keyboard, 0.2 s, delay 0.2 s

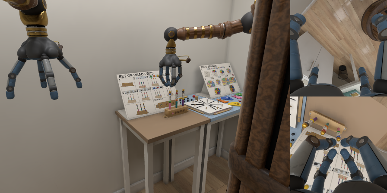R 148 214 988, 0 100 0, -99 0 -17, 22, tips 0 -21 179, 21 0 178, 0 21 178, -21 0 179. L -359 135 587, 0 100 0, 79 0 62, 195, tips 0 110 179, 110 0 179, 0 -110 179, -110 0 179. Base. Camera 1225, -1 28 96, 100 2 0

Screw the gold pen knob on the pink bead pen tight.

R> f2 q18
